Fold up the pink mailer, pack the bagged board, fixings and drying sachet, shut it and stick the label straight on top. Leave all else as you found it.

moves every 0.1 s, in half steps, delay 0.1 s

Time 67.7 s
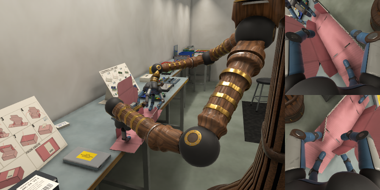C518 R506623574474579445406492533094t500444678i548500676m500557678r453500676e624556641 L482620506521565573593510465152t500587679i585500679m500415679r425500678e534577375

R501500497499498506500t500502500i500500501m500497500r499500501
R499500498t500506500i496500500m500493499r504500500
R498502497501498504500i497500500r503500500
R499502496499498506500t500506499i495500499m501492499r505500499
R499502496499498506500 Lt500499500
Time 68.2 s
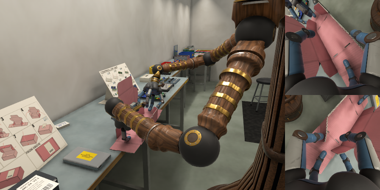C518 R505624574471577444406488531083t500450678i543500677m499552677r457500676e626558640 L482620506521565573593510465153t500587679i585500679m500415679r425500678e534576375

R499502496499498506500t500507499i494500499m501491499r506500499
R499500496499498506500
R499500496499496506500t500506499i495500499m501492499r505500499
R499502496499496506500t500506500i495500500m501492499r505500500
R498502494499498506500
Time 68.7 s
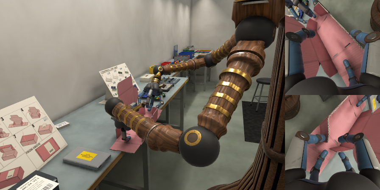C518 R505624573469575442406484530071t500455677i537500675m499546677r463500675e627560639 L482620506521565573593510465153t500587679i585500679m500415679r425500678e534576375

R500500493500498507500t500503500i499500501m500495499r502500501e504502499
R499500491500498507500t500499500i502500501m500499500r498500501 Lt500499499
R497502492500498507500m501500500
R499502491500498507500
R498500489500496507500
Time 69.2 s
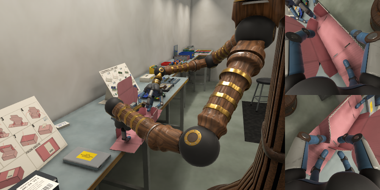C518 R505624572465573441406478528064t500458677i536500676m498542677r464500676e630562639 L482620506521565573593510465153t500587678i585500679m500414679r425500678e534576375

R498500489t500502500i498500500m502498500r502500500
hold
Lt500498501m502501501
Rt500502500 Lt500497501
hold
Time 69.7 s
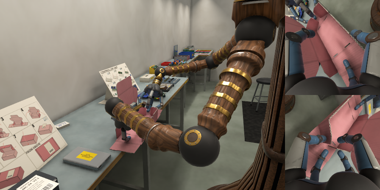C518 R504624571465572440407476526062t500459677i535500676m499541677r466500676e630563638 L482620506521565573593510465153t500587679i585500679m500414679r425500678e534576375

R498500494499500503500
R493504483494498506500
R492506474492496510500
R489506469492494510500t500502500i497500500m501497500r503500500 Lm502501499
R489506469492494510500t500503499i496500499m501497499r504500499
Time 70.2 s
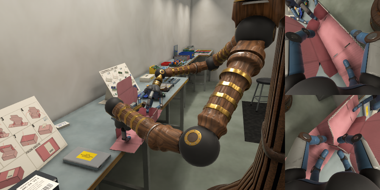C518 R503625567462568437407472525058t500461677i534500676m499539676r466500676e630568635 L482620506521565573593510465153t500587679i585500679m500415679r425500678e534576375

R489506469492492510500t500504499i495500498m501496499r505500498
R489504469493488512500t500504499i494500498m501495499r506500498
R489502469495486511500 Lt500497500
R488502472497488509500t500503500m501497500e478510488
R488504472498488508500r501500500
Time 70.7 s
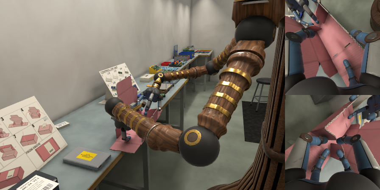C518 R500625559463560429408464518046t500466676i528500675m499532675r473500674e627573630 L482620506521565573593510464152t500586679i585500679m500415679r425500678e534576375

R492504477498490504500i501500501r499500501
R496502491493504490500t500499501i504500502m501503502r496500502
R501500502491516479500t500497502i506500503m500505503r494500503
R504498509491520475500t500496502i506500502m500506502r493500502
R506498508490520473500i505500502m499505502r494500502 Lm501501501
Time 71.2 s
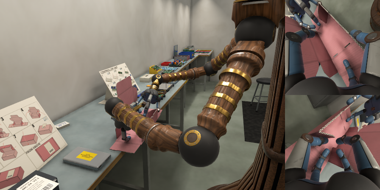C518 R499626556465559427407472522046t500467677i531500677m501532676r469500676e625573630 L482620506521565573593510464153t500586679i585500679m500414678r425500678e534576375

R503498505490520473500t500497501i504500501
R501498502488520474500t500497501m499504502r497500501e494488509 Lm502503501
R501498497488518474500i502500500
R497500492488516474500i502500500m500504501 Lt500497501m502504500
R497500488487516473500 Lm502504500
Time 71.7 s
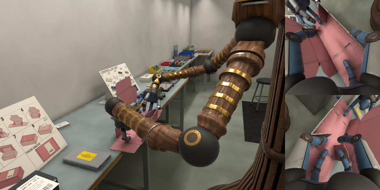C518 R500625558466560427408496540051t500464678i536500678m500535678r464500678e625571632 L482620506521565573593510464155t500587679i585500679m500413679r425500678e534577375

R497500485487518473500r499500501 Lm502505500
R497500485487518473500 Lt500494501
R497500488489516476500t500498501 Lt500493501
R497500492t500497501i502500501m500503501r498500500
Rt500496501i503500501m500504501r497500500 Lt500493500r444505485
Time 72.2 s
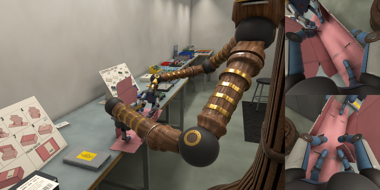C518 R499625555469559425419525553054t500464678i537500678m500537678r463500679e621570631 L482620506521565573593510464154t500588679i585500679m500414679r425500678e534577375

R501500497500500500500t500496501i504500501m500504501r496500500
Rt500496501m500504501 L503522501
Rt500496501m500505501
Rt500494500i503500500m501507501r497500500
Rt500494500m501508501
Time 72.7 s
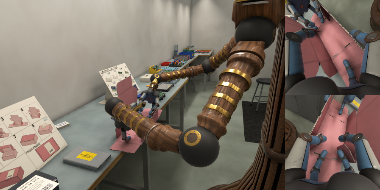C518 R499625555469559425419525553060t500459679i541500679m499539678r459500679e621570631 L482620506521565573593510464152t500586679i585500679m500415679r425500678e534577375

Rt500495500m501508501r497500500 Lm501504501
Rm501508501
R501500504502498503500t500498500r497500500
R506500520512494511500r496500501e505484511
R512498533519488518500e513476520
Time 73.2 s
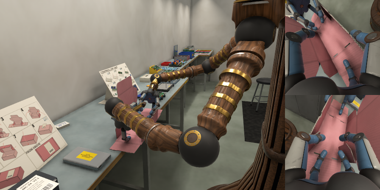C518 R500625555469559425418524553070t500455679i543500679m499544679r458499678e622570631 L482620506521565573593510464152t500586679i585500679m500415679r425500678e534577375

R514498536523486521500t500500499i498500499m501500500r500501500
R513498534523486521500t500504499i493500498m501492498r507500498
R512496533523486521500t500507498i489500496m500487496r512500496 Lm502503500
R513492534524486518500t500507498i490500496m500487496r511500496
R516488535526488514500t500498502i506500502m500504502r495500502
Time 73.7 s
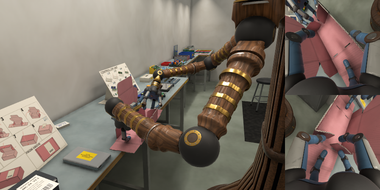C518 R503625566466568436410495543059t500460677i536500676m500538677r464500676e628563638 L482620506521565573593510464150t500585679i585500679m500416679r425500678e534577375

R521486536528492510500m500508503 Lt500497500
R529482536530496506500e515444533 Lm501502499
R531476537533500502500r496500501
R533474536533504500500 Lt500498500m501501499
R535474535532504498500 Lm501501500
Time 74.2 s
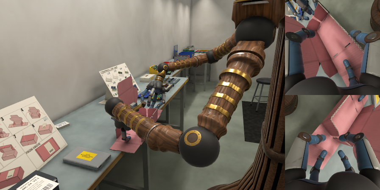C518 R510620577463582456409477535067t500456679i543500679m500543679r457500679e633548646 L482620506521565573593510464150t500585679i585500679m500416678r425500678e534577375

R535476535532504498500
R530480531529504497500 Lt500499500
R517488515516502499500e497468509 Lt500499501
R505496504 Lm502501501
hold
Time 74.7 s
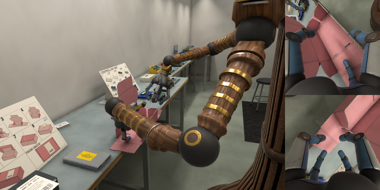C518 R517615586462590477410470532068t500456679i543500679m500543679r457500679e635538650 L482620506521565573593510464151t500587679i585500679m500416678r425500678e534577375

R499500498
Lt500498500m502500500
hold
R499500496
Lm501500500
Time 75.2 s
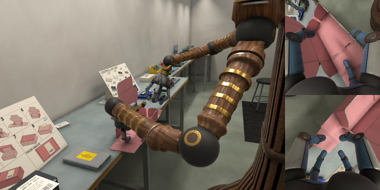C518 R517615585462590477410470532068t500456679i543500679m500543679r457500679e635538650 L482620506521564573593510464152t500587679i585500679m500415679r425500678e534577375

R501500497502500499500
Lr444504485
hold
hold
Rt500507501i499500501m500499502r501501501
Rt500526500i498501505m500495505r502501505 Lt500498500
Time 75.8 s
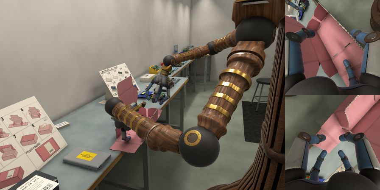C518 R517616585463590477410471532068t500456679i543500679m500543679r457500679e634538650 L482620506521565573593510464152t500587679i585500679m500415679r425500678e534577375

Rt500550493i495503509m499492509r505503509
Rt500562481i495505510m499492509r505503510 Lt500497499
Ri490504505m499491505r510503505
Ri492502501r508501501
Ri494501500r506500500 Lt500497500m502500499
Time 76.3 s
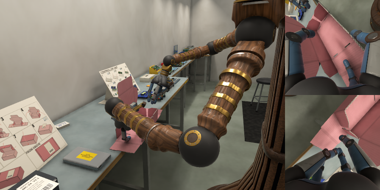C518 R517616585463590477410471532000t500523664i538505690m499536690r462503690e634538650 L482620506521565573593510465152t500587678i585500679m500415679r425500678e534577375

Rt500500501i496500498m500495498r503500498
Rt500497502i491498488m500491488r509499488 Lt500497501
Rt500484511i494496465m501494466r506497465
Rt500476516i502495449m501501449r499497449
Rt500473517i509497459m501504456r491498459
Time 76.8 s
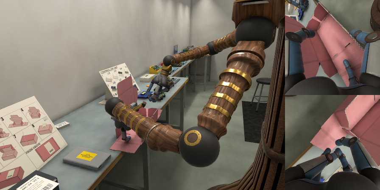C518 R517616585463590477410471532000t500526662i523501658m499536670r477501658e634538650 L482620506521565573593510465153t500587679i585500679m500415678r425500678e534577375

Rt500475516m501495463 Lm502500501
Rt500493503i506500495m500504488r493499495
Rt500498500i504500496m500504496r496500496
Rt500499501i502500496m500503498r498500496
R501500497 Lt500495500i499500500m501502500r446504485
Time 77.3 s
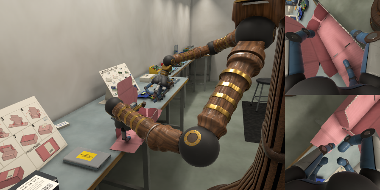C518 R517616585463590477410471532015t500500678i534500634m500534633r466500634e634538650 L482620506521565573593510464153t500587679i585500679m500414679r425500678e534577375

R517514489508504504500 Lt500495501m501503500r446504486
R537532476520508508500 Lt500494501
R546540467528510513500 Lm501503500
R546542465529512515500 Lt500495500
R547542466530512513500 Lr446504486
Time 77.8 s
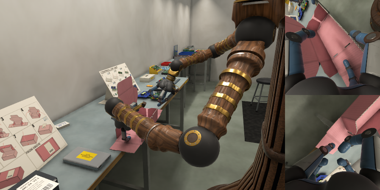C518 R525623581455589493414459531015t500500679i534500632m500534632r466500632e637544649 L482620506521565573593510464150t500584679i584500679m500415679r424500678e534577375

R547542466530512513500 Lm501503500
R537548469526510514500e498564468
R523556473524510515500e493564464
R503556479517506515500e491558465 Lt500497500
R483550485510502512500 Lm501503500
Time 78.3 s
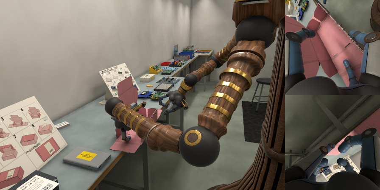C518 R533637573443580519425439527015t500500679i534500632m500534632r466500632e639565639 L482620506521564573593510464148t500583679i584500679m500416679r425500678e534577375

R470536498506502508500
R464518507 Lt500498500
R462506511
R464500511
R477498508e484492501 Lt500498500
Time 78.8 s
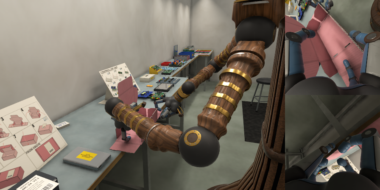C518 R523642575440577522428436526015t500500679i534500632m500534632r466500632e634569635 L482620506521565573593510464148t500584679i584500679m500416679r425500678e534577375

R489500502 Lm501503501
R498500501i501500500
R501500502501500502500 Lt500498500
hold
hold
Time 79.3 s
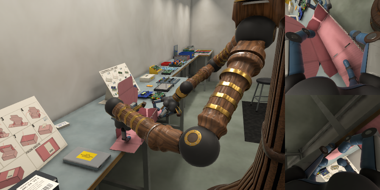C518 R522642575439576522428435525015t500500679i534500632m500534632r466500632e634568636 L482620506521564574593510465148t500584679i584500679m500417679r425500678e534576375

Lt500498500m501503500
hold
Ri500500501
R498502501
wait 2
R501472504494496502500 Lm501502499
R501446509486494504500
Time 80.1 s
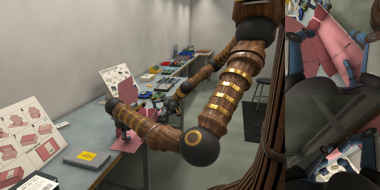C518 R522641575439577521428436526015t500500679i534500632m500534632r466500632e635567637 L482620506521564574593510465148t500585679i584500679m500417679r425500678e534577375

R503438515477492505500e547448538
R504444524468490507500i500500499e562436543 Lm501501500
R503448527466488506500t500502499e566428542
R504450524463488505500e558424536
R502454518462490501500t500503498e540418536
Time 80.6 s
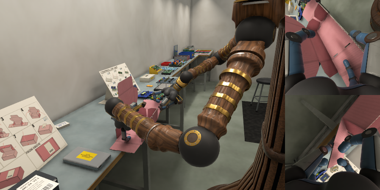C518 R523627580434575496428440536017t500498680i534500632m500534632r466500632e650550647 L482620506521565573593510465150t500585679i584500679m500416678r424500678e534576375

R499456513463492498500e515410533
R492460506463496495500e488406529
R488466496466500489500e468412524 Lm501503501
R485472488467504483500e452418518
R482474483470508479500e441422513 Lm502503501
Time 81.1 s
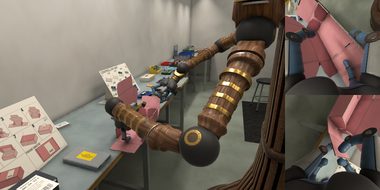C518 R522616581439573469425459551015t500500678i534500632m500534632r466500632e647528654 L482620506521565573593510465150t500585679i584500679m500416679r424500678e534576375

R482476483471508478500e438424508 Lt500496501
R483478482471508478500e442432503 Lr446503486
R482478483473510477500e451454499
R481480482476510478500e456474495 Lt500496500m502503500
R478482478482512473500e452484493
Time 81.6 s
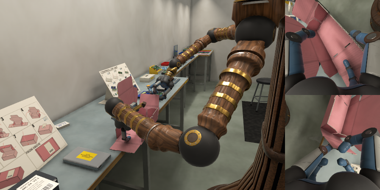C518 R517610576451574454425491565014t500501678i534500632m500534632r466500632e633513654 L482620506521565573593510465149t500585679i584500679m500416679r425500678e534577375

R476484478487516470500e443480490
R475486476489518469500
R475486476489516469500t500499501
R476488478489516469500
R476488478492516469500 Lm501503500
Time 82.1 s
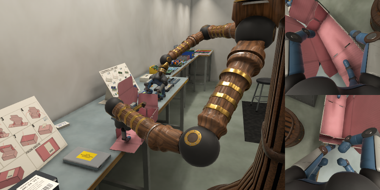C518 R511606571466580451437520575014t500501678i534500632m500534632r466500632e617509651 L482620506521565573593510465149t500585679i584500679m500416679r425500678e534577375

R477488477497516471500
R480488473501514476500t500499500e439470476
R485496462497506488500e453490480
R486506457492500498500t500498501
R487518456484500505500
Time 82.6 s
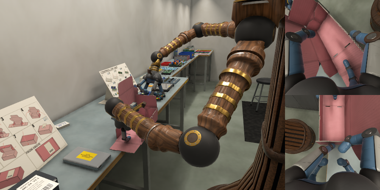C518 R506605563478584450452535580014t500501678i534500632m500534632r466500632e604506646 L482620506521564573593510465148t500584679i584500679m500417679r425500678e535576375

R487528456479500509500
R487540463473498510500t500496502 Lm501502500r446504486
R490550473472498512500t500495503
R497554488478498510500e535612491
R503552501487500506500e522576490
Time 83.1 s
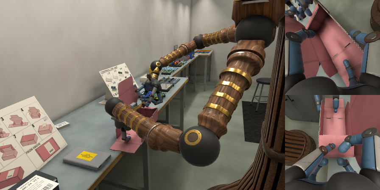C518 R503612553473571435448546572014t500501678i534500632m500534632r466500632e609529645 L482620506521565573593510465148t500584679i584500679m500417679r425500678e535576375

R502538503508502497500t500498501
R501520502523502492500t500498501
R501506497520500494500
R501504497509500496500t500499500 Lm502501500
hold
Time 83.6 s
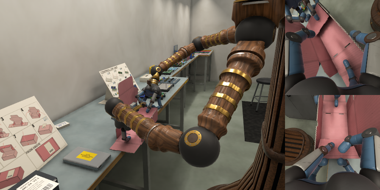C518 R503620553474575439449543574018t500497680i534500632m500534632r466500632e604527644 L482620506521564574593510464148t500584679i584500679m500417679r425500678e534577375

Rt500500499
R501504502500500500500t500502499 Lm501501501
R502514503498500501500r500499500 Lt500497500
R502522506t500501500
R502526506508500497500t500503499
